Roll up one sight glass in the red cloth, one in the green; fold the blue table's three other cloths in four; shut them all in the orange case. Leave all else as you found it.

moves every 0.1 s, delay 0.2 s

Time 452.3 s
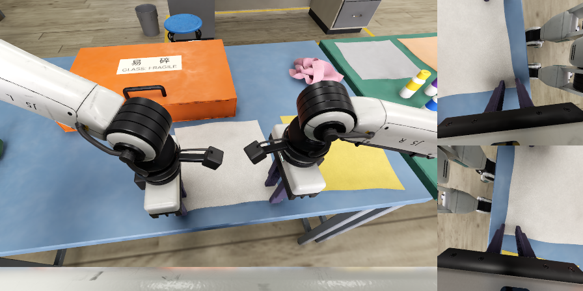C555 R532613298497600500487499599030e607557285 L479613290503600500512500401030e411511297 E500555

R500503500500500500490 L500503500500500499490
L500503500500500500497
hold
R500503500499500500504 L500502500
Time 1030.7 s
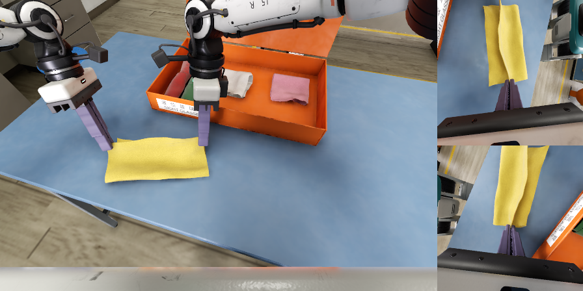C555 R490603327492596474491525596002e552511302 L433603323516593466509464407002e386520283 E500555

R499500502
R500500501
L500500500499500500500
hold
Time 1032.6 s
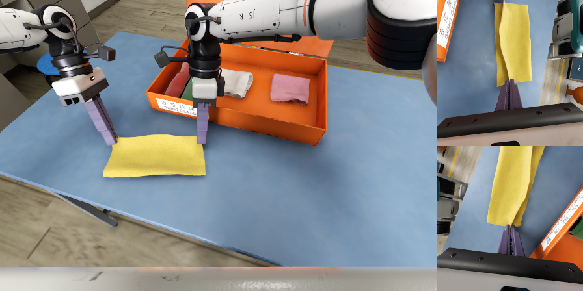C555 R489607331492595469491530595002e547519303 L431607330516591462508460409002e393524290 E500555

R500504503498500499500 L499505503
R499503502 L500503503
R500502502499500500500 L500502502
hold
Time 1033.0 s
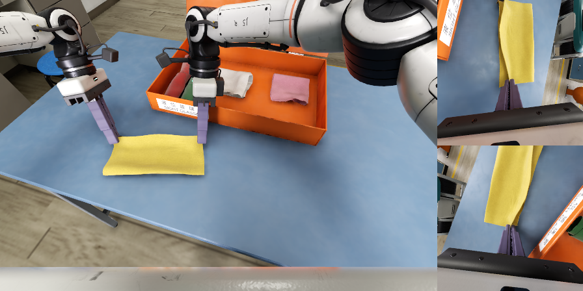C555 R489609332493594466491534594002e543525303 L431610332516591461508459409002e395526291 E500555

hold
hold
hold
R500500500500500500511 L500500500500500500511
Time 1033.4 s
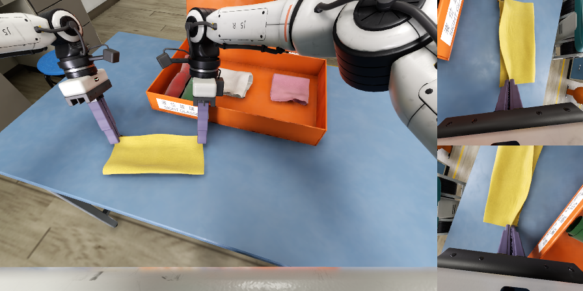C555 R489610333493593465491534594002e543525303 L431610333516591461508460409002e395526292 E500555

hold
hold
hold
hold
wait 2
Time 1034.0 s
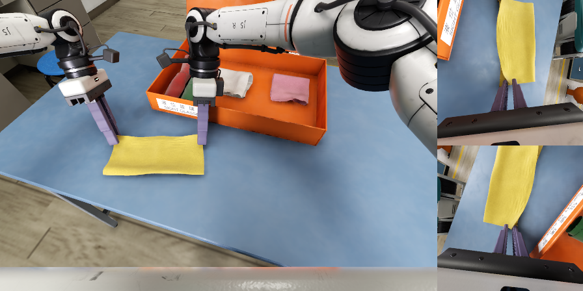C555 R489610333493593465491534594013e543525303 L431610333516591461508459409013e395526292 E500555

hold
R500499500 L500499500
R500498501 L500498501
R500497502 L499497502
R500495502 L499495503
R500494503 L499494503
R500493503 L499493503
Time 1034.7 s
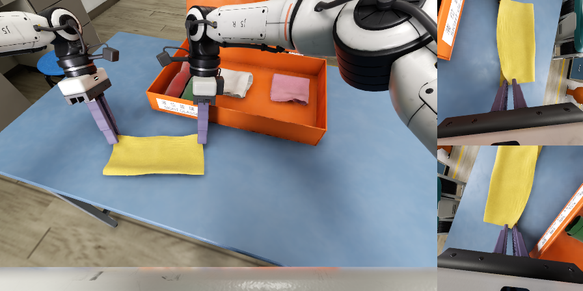C555 R489609333493593465491534594013e542525303 L431609333516591461509459409013e396526292 E500555

R500492503 L499493504
R500491504 L499492505
R501489504 L498491504
R501487503 L497489504
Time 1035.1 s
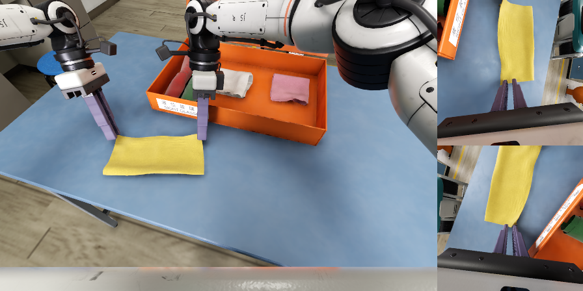C555 R489606334493593465491534594013e542524303 L430606334516591461508460409013e396525292 E500555

R502483504 L498488505
R502480504 L498487505
R502481503 L498488504
R502484502 L499490503
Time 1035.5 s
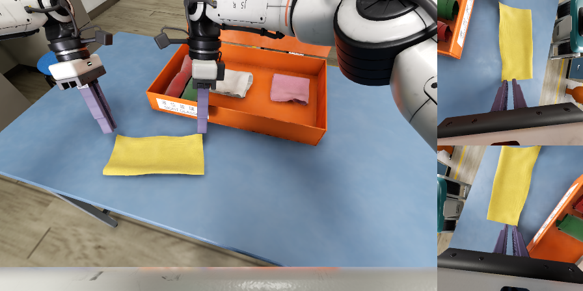C555 R490599336493594465491534594013e541522303 L429601337516591461509459409013e398523293 E500555

R502489502 L499493503
R501493501 L499495502
hold
L500499500
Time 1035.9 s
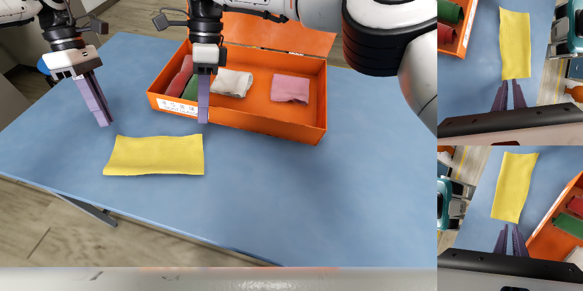C555 R490593337493593465491534594013e541520302 L429597338516591461508460409013e399522293 E500555

R500500500
hold
L500500500500500500503
R502498500501500500500 L500500499501499500500e498493497
R504496499503500500500 L501499498504499501505e492490493
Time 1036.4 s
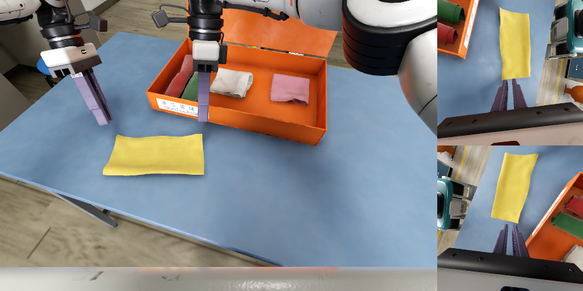C555 R490592337493593465491534594013e541519302 L429597338516591461508460409013e399522293 E500555

R509491498507499501500 L501497497508498501500
R513488497510498501500 L502496497511497501500
R515484496512498501500 L503495496515496502500
R517483496513498501500 L503494495516495502510
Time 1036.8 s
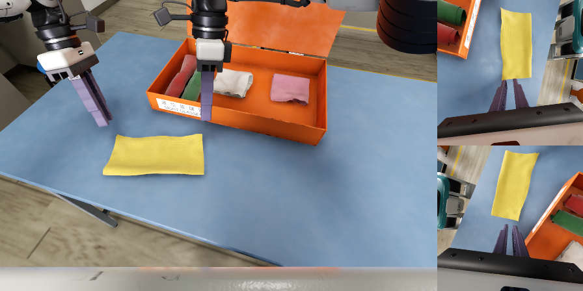C555 R494589337493596474489525596013e551510302 L429596337516595472512470405018e392517288 E500555

R519482495513498501500 L504493494515494502500
R519483494512498501500 L505494495514494502510
R520486493509497500500 L508496495510491502500
R521488492505497500500 L509498495505488502509
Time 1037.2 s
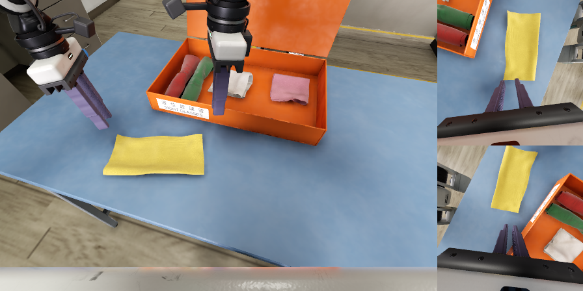C555 R501582335492599491487507599013e562498298 L431593335514599493519490402037e384514278 E500555

R522490493502497499500 L510500495501485503500
R523491493500497498503 L510501495499484504510
R523492492500497498500 L511501495498483503500
R523492492500497499500 L511501495498482503509
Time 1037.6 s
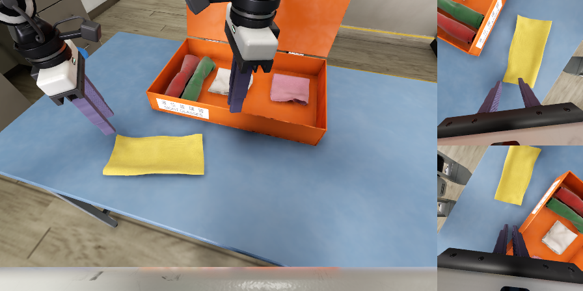C555 R511577331493600499482500598013e576489291 L435593333509600502541499409057e382511275 E500555

R523491492500497499500 L511501495498482503500e511490508
R523491492500497498500 L512501495498483503509
R523492492500497498500 L512501495498483503500
R523492491500497498500 L512502495498482503508
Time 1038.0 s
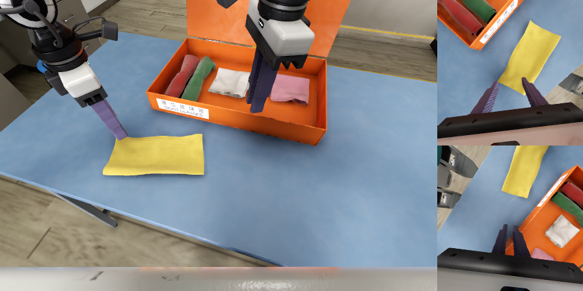C555 R520573328494600499478500598016e582487288 L439593331504600501561498421074e385508277 E500555

R526493490500496498500 L512503495499482502500
R527494490500496499503e521497485 L513504495499483501509
R529496488500495499500e523498484 L513505495499483501500
R531497487500495499500e525501483 L513507495500482500508
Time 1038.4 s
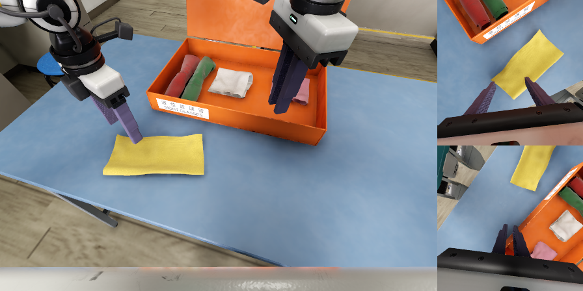C555 R532570324497600500472499596016e594486281 L446594328500600500582500442092e391505282 E500555

R532498487500495499500 L514508495500482500500
R532497487500495499500 L514507495500482500508
R532497487500495498500e528511483 L514507495500482500500
R532498486499495498503e528516484 L513507495500483500500
